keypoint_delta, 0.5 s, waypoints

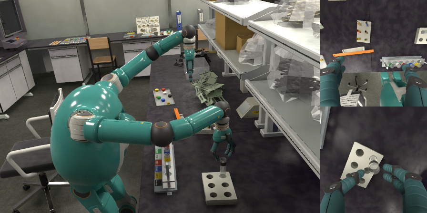R 223 756 1063, 4 100 1, 89 -4 46, 42, tips 0 -30 145, 12 29 146, -12 29 146. L 127 500 1481, 0 100 -1, -8 -1 -100, 126, tips 0 75 145, 12 -74 147, -12 -74 147. Base. Camera 1702, -3 42 91, 100 8 0

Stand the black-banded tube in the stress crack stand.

R500523501520499512479501490t500511500i500489500m500490500 L500500500 B500500500
